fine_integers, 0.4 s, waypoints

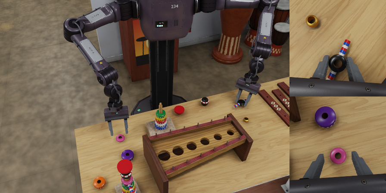R 591 -304 50, 43 2 -90, 4 -100 0, 60. L 461 346 24, 28 -27 -92, -69 -73 0, 37. Base. Camera 1420 -218 1085, -71 4 -70, 10 99 -5
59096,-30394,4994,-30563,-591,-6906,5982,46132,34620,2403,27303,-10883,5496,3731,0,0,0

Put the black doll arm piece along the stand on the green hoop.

59099,-30455,4978,-30543,-583,-6902,5982,49175,21929,11940,26714,-11998,5366,2480,4,3,-1
